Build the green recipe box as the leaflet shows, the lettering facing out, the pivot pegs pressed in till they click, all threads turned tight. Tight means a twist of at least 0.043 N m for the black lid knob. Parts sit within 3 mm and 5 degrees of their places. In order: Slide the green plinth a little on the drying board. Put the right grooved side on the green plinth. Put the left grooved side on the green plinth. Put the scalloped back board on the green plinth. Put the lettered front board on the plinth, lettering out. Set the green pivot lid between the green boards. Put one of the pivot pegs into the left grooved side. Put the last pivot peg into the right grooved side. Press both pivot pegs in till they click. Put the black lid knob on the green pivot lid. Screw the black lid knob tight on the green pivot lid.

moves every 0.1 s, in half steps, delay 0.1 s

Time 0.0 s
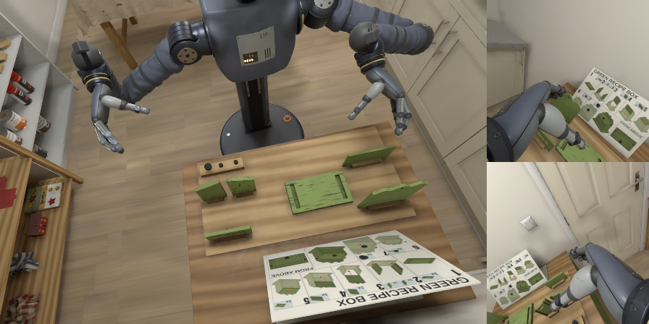C565 R413635336580545460453504412096t515488623i521606624m504606625r487607622l472604602e364685405 L568653340463554424410500544096t515512623i521394624m504394625r487393622l472396602e621668426

hold
R500496500 L500496500
R500486500e500486500 L500486500e500486500
R500472500e501472501 L500472500e501470501
R500460500e500460500 L500460500e500460500
R501450501e497452497 L500450503e499456496
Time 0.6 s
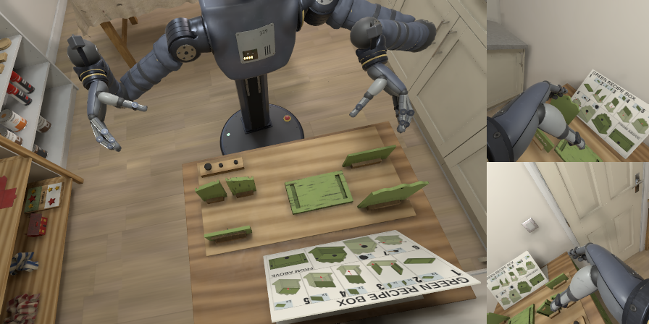C565 R413630336580545460453504412096t515488623i521606624m504606625r487607622l472604602e364682405 L568648340463554424410500544096t515512623i521394624m504394625r487393622l472396602e621664426

R500448500e496448496 L500448500e500454494
R500454500e499454499 L500454500e500458497
R500460500e500460500 L500460500e500460500
R500460500e500460500 L500460500e500460500
R500462500e501464501 L500462500e500462500
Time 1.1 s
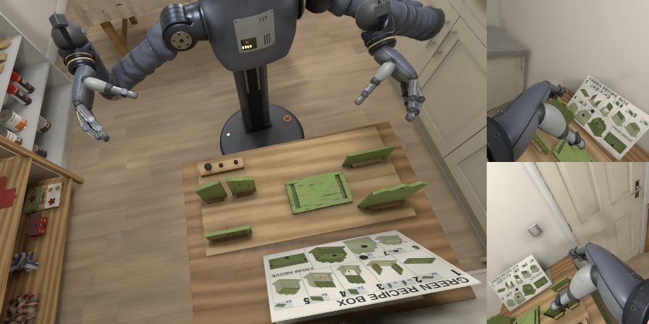C565 R413618336580545460453504412096t515488623i521606624m504606625r487607622l472604602e363669404 L568636340463554425410500544096t515512623i521394624m504394625r487393622l472396602e621653425

R500460500e501460501 L500460500e500460500
R500458500e500458500 L500458500e500458500
R499458501e500458500 L500458500e500458500
R500460503e500460500 L500460500e500458500
R501462501e500462500 L500462500e500460500
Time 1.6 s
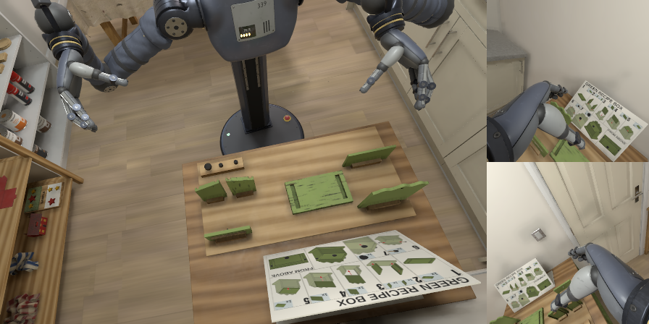C565 R413606336580545460453504412096t515488623i521606624m504606625r487607622l472604602e363658404 L568624340463554425410500544096t515512623i521394624m504394625r487393622l472396602e621642425

R500466500e501468501 L500466500e500464503
R500476500e507478504 L500476500e500468508
hold
hold
hold
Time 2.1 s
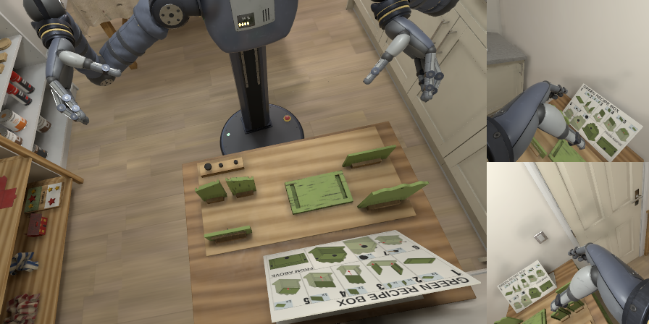C565 R413600336580545460453504412096t515488623i521606624m504606625r487607622l472604602e364651405 L568618340463554424410500544096t515512623i521394624m504394625r487393622l472396602e621633426

hold
hold
R500498500
Lt500503499i500496498m500498499
Lt500511495i500486493m500491496r500495498l500498499
Lt500518489i500481488m500485491r500489494l499493495
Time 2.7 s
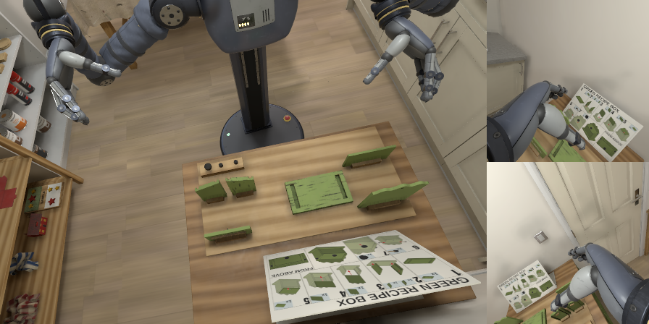C565 R413600336580545460453504412096t515488623i521606624m504606625r487607622l472604602e364651405 L568618340463554424410500544096t515514622i521393624m504392625r487393621l472396602e621633426

Lt499519487i500481487m500485489r500481487l498485488
Lt500513489i500487488m500486488l498484485
Lt503507493r500492493l499489489
Lt502503496m500494495r500494494
Lt498501499l500497496
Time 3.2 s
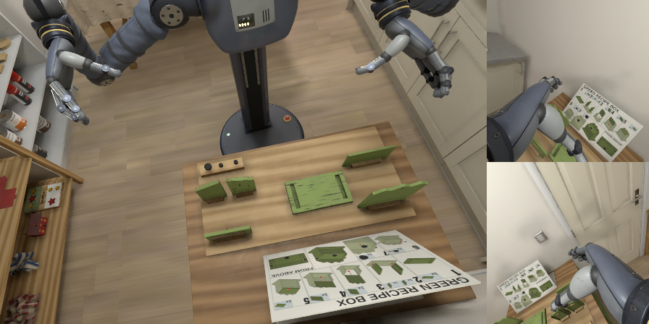C565 R413600336580545460453504412096t515488623i521606624m504606625r487607622l472604602e364651405 L568618340463554424410500544096t517536607i521371608m504372609r487373608l471380590e621633426

R499502499t500504501i500496501m500496500r500496500l500497502 L499502499501502499500t498497503i500506504m500504504r500503502l500499499
R497518492501496499500t500512501i500488501m500488500r500488500l500491505 L490512490501508493500t499495505i500506505r500504504
R494540480501490499500t500511501i500486501m500488500r500488500 L476526476504518484500m500505504r500504504
R490570468503482497500t500512500i500489500m500488500r500489500l501491504 L457550455507534470500t500497502i500501501m500501500
R491596458504476496500t500512500i500489500m500488500r500488500l501490503 L441572440508546457500t500490506i500505503m500503501
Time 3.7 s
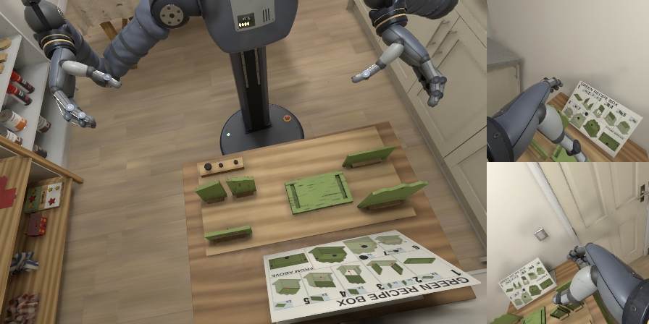C565 R413606333582545465458505409079t515499624i521592626m504594625r488595622l472596607e366654406 L565622337461559430415506553096t515532611i521376612m504375613r487375609l471380589e621634425

R498616453500474497500t500512500i500489500m500488500r500488500l500490502 L431590436509552450500t500499501i500501501m500500501
R509626453497472497500t500512500i500489500m500488500r500488500l500488501 L429600441508554449500t500495503i500504503m500503502
R525628457494470500500t500511500i500488500m500488500r500488500l500488500 L433608451505552449500t500504498i500498499m500499500e478520468
R535624461490468507500t500510500i500495500m500495500r500495500l500491500 L437614458507550450500
R543620464486468511500t500502500i500495500m500495500r500495500l500496500 L446620464509546453500i500497498
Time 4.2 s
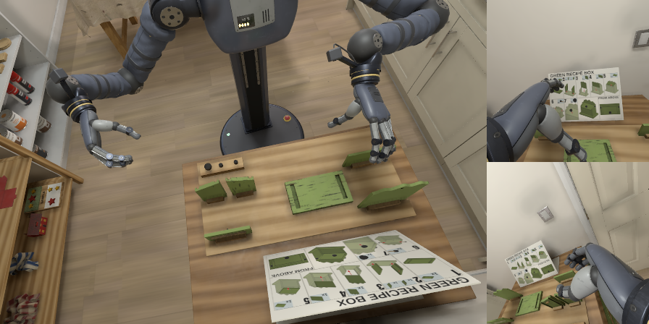C565 R416639322589543487484504401042t515518625i521574626m504575625r488576622l473577609e378671411 L547649323466582454459531586096t515528614i521378614m504377614r487375610l471380589e615641416

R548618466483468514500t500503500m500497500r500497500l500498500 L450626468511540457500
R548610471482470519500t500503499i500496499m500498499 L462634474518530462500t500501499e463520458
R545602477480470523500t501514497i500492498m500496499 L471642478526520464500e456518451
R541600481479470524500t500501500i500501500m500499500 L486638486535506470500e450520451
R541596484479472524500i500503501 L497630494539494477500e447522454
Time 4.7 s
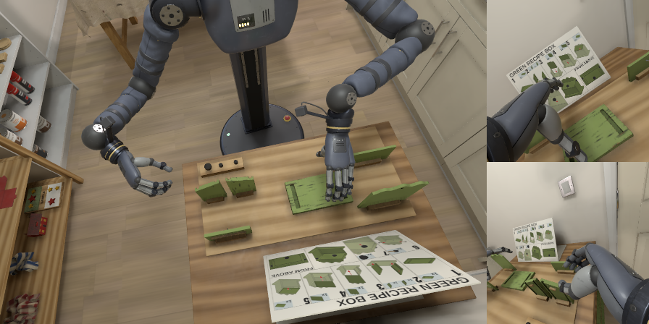C565 R427667315584555504512490401030t515525623i521568625m504571625r488572622l472574609e387678409 L537682316486596475495525597096t515531612i521376612m504376613r487375610l471380589e605647405

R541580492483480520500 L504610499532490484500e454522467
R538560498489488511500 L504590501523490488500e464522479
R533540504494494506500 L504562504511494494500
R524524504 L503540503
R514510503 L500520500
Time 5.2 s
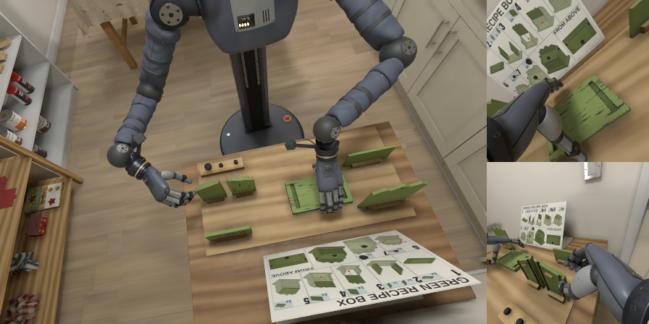C565 R438687313574567510530481407033t515523624i521571626m504571625r488572622l472574609e392682407 L538711317500600500491500600096t515531612i521376612m504376613r487375610l471380589e594652397

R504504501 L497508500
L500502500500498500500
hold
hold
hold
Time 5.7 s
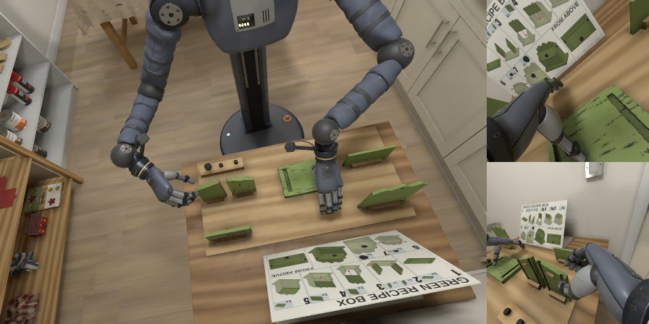C565 R439688313574567510530481407033t515523624i521571626m504571625r488572622l472574609e393683407 L538713316500600500490500600096t515531612i521376612m504376613r487375610l471380589e594654397

hold
L499494501
L499488504
L494484514
L490486527500502500500
L485492541
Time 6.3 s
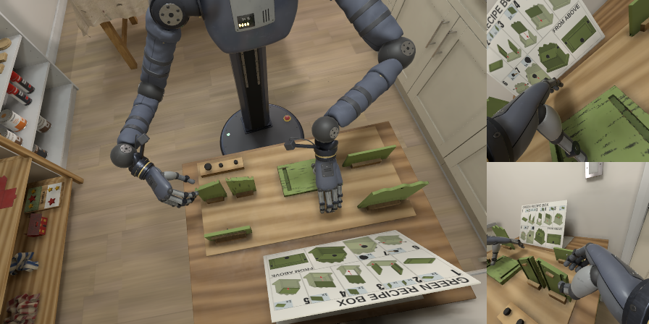C565 R439688313574567510530481407033t515523624i521571626m504571625r488572622l472574609e393683407 L537711318500600500490500599096t515531612i521376612m504376613r487375610l471380589e594653398

L481498551
L484506548
L486510537
L490514521500502500500
L497512509
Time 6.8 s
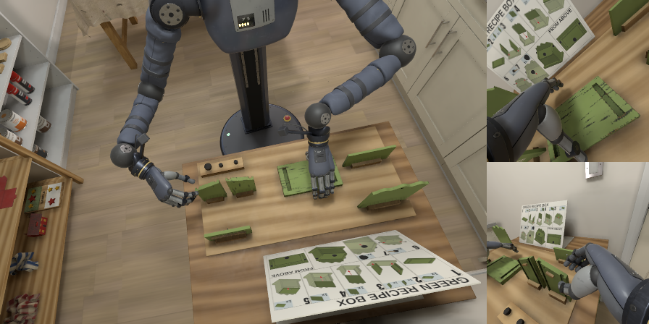C565 R439688314574567510530481407033t515523624i521571626m504571625r488572622l472574609e393683407 L534711328500600500491500600096t515531612i521376612m504376613r487375610l471380589e597656402

L500508503500500500500
hold
hold
hold
L500506500t500495503i500506504m500505504r500505504l501505505e500496497
L499514501
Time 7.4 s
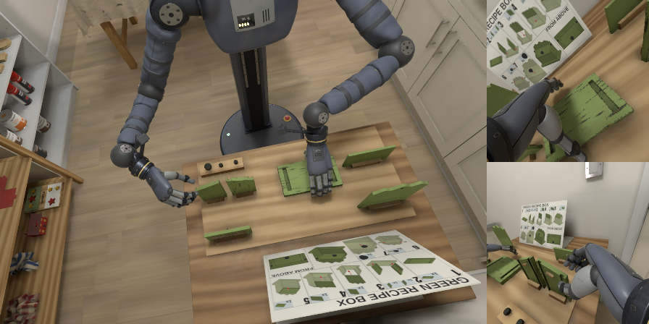C565 R439688313574567510530481407033t515523624i521571626m504571625r488572622l472574609e393683407 L533713330500600500491500600096t515531612i521376612m504376613r487375610l471380589e597657403

L499520504i500505504m500505504r500505504l501505505
L497522506i500504503m500506503r500506504l500505504
L499516504t500499501i500505503m500506503r500506504l500505504
L499508501t500498502i500506504m500505504r500506503l500505504
Lt500496502i500505503m500504503r500505503l500505504
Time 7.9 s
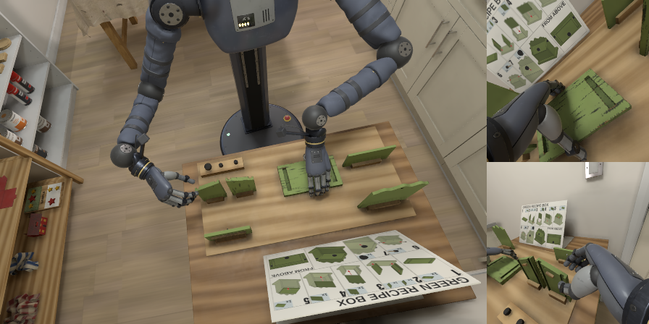C565 R439688313574567510530481407033t515523624i521571626m504571625r488572622l472574609e393682407 L532717331500600500491500600096t515525615i521384618m504384619r488384617l472388597e596658403

L500500500t500495503i500505503m500505503r500505503
Lt500495503i500502501m500506503r500504503l500507504
Lt500496502i500501500r500505502
Lt500496502m500505502r500506501
Lt500496503m500506502r500505501l500499500
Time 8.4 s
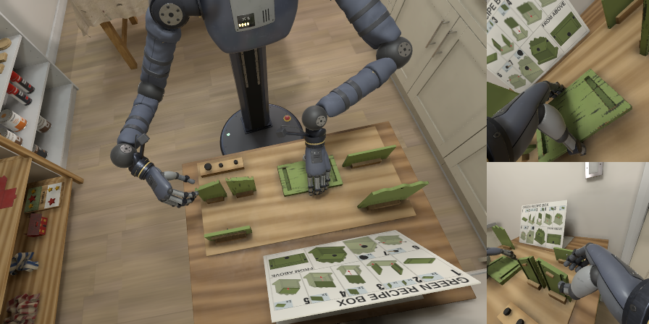C565 R439688313574567510530481407033t515523624i521571626m504571625r488572622l472574609e393682407 L532717331500600499491501600096t515519619i521389621m504390624r488392621l472398603e596658403

L500502500500496500500t500501500i500499500m500507501
L497500497501488501500r500501500
L491500489503472500500t500499499l500502501
L487500482501458499500t500492503i500502501m499500500l500501500
L486500478500450500500t501486505i500505501m499499500r500502501e442520468
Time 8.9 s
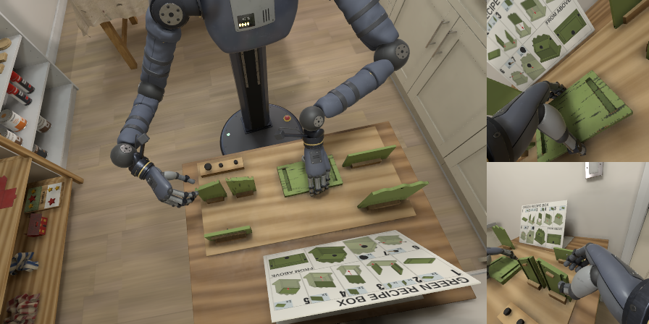C565 R439688314574567510530481407033t515523624i521571626m504571625r488572622l472574609e393682407 L531717330500600500481500598096t514520619i521388621m505395625r488395621l472397603e593660402

L486500475500446500500t503481506i500507502m499500500r500503501e439516465
L488500480500456500500m500504501r500505502
L491500489499472499500t505485504m500506501r500503501
L496500493499486499500t505487504r500505501
hold
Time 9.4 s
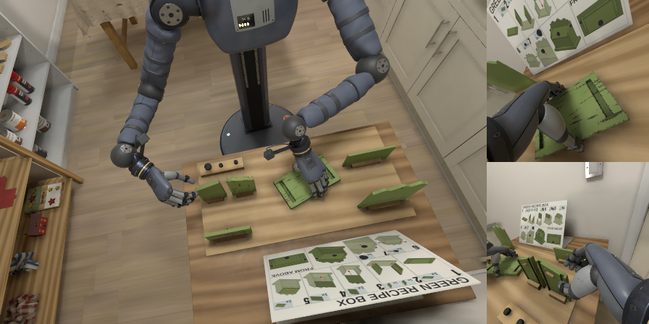C565 R439688313574567510530481407033t515523624i521571626m504571625r488572622l472574609e393683407 L528717325500600500446500584096t513515621i521391622m504391624r487391620l472398603e580664395

hold
hold
R506504500t500505500i500494500m500495500r500495500l500495500 Lt502493502i500502501m500503501r500502501
R510510501 Lt500499500i500499500m500499500r500499500
R518516501i500494500m500495500r500495500l500495500 L500502500t500501499i500498499m500498499r500498499l500498499
